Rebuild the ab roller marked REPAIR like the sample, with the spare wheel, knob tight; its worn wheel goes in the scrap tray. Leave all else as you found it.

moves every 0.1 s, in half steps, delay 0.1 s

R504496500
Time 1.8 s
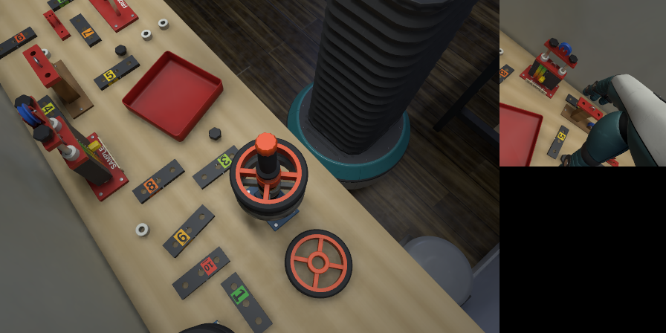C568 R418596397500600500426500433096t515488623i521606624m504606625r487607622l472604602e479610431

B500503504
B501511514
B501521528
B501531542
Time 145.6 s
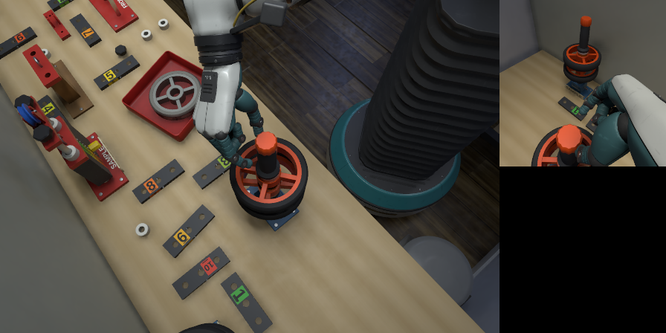C568 R489619302543586474448500414028t500514623i515571625m506544574r490540566l478539559e512622395

R552504533t517512501
R517498552t504505500
R480496550t499500500
R453496535t496499500
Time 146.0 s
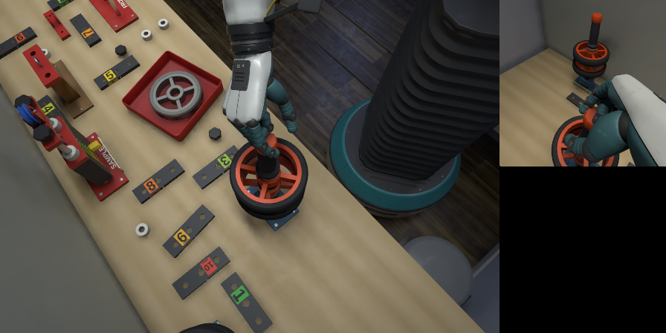C568 R498620308544586473449500414021t519523625i516576626m506544574r490540566l478539559e508618410

R432496517
R436494496i498484499
R460496465i499488499
R493498442i500498500
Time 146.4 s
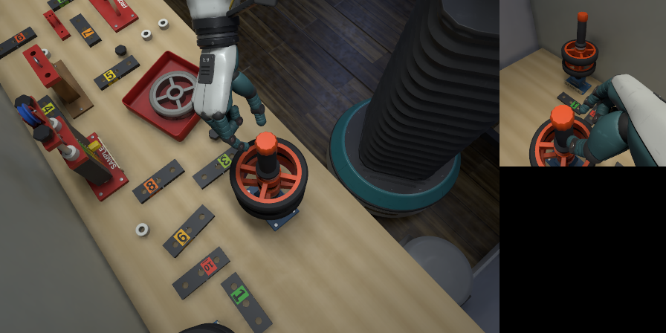C568 R485620310544586473448500415020t515522625i516572625m506544574r490540566l478539559e506614412

R531498444
R552496467i500503500
R568500488t509504500
R569504496t517505501
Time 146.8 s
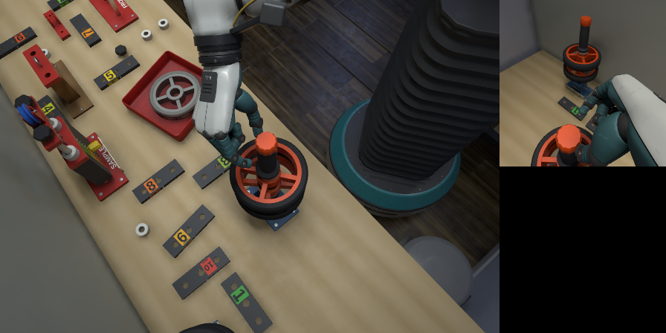C568 R491619303544586474448500414029t503513624i515572625m506544574r490540566l478539559e512623396

R542504493t517511500
Rt505504500
R500498500t499500500
Rt496499500
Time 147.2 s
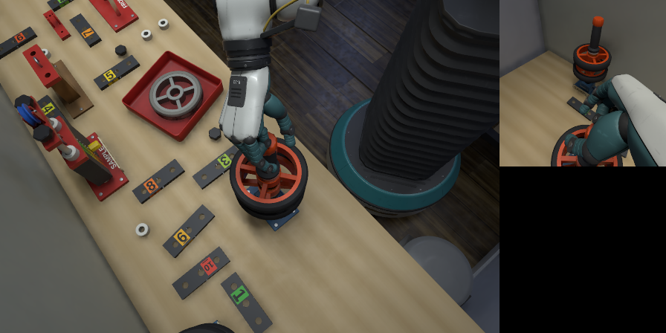C568 R497620300544586473448500415019t519523624i515572625m506544574r490540566l478539559e513624397

R502496517t497499500
R511496542
R510494556
R486494549
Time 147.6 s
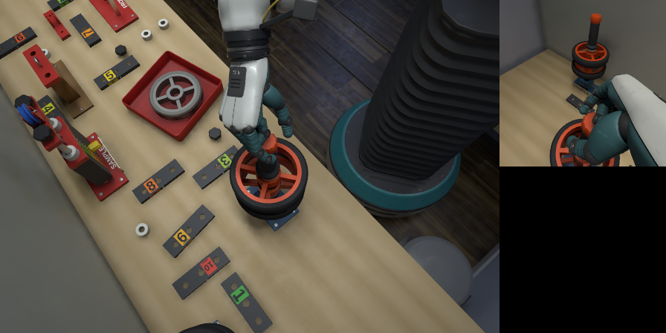C568 R497620308544586473448500415023t516522624i516578626m506544574r490540566l478539559e508617412

R456496531i499494499
R434496513i497486499
R440494494i499480499
R461496462i500487499
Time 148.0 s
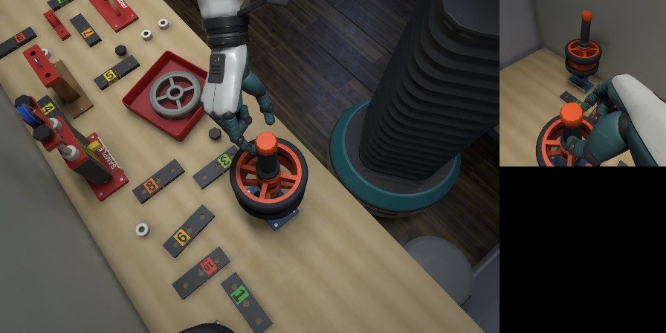C568 R486620310544586473448500415020t515522624i515572625m506543574r490540566l478539559e506614412

R492498440i500498500
R531498444i500503500
R554496466
R570500487t508504501
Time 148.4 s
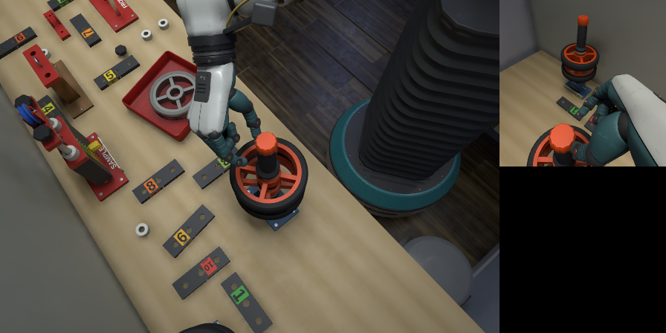C568 R486619302543586474448500415024t504518623i515570625m506544574r490540566l478539559e511621397

R572504506t517506502
R552502533t517512501
R519498551t505505500
R481496552t499500500
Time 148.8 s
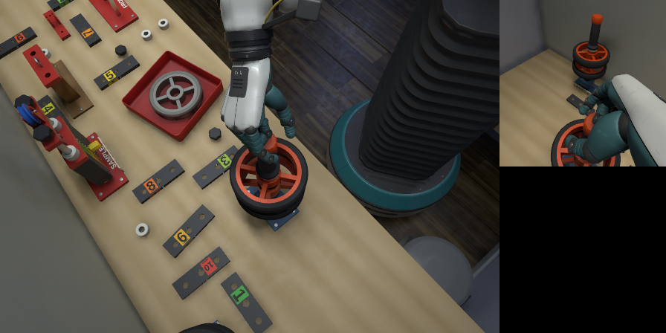C568 R498620306543586474448500415019t519523624i515571625m506544574r490540566l478539559e510622404

R453496535t496498500
R433498516i497491499
R435496494i497483499
R459496463i499486499
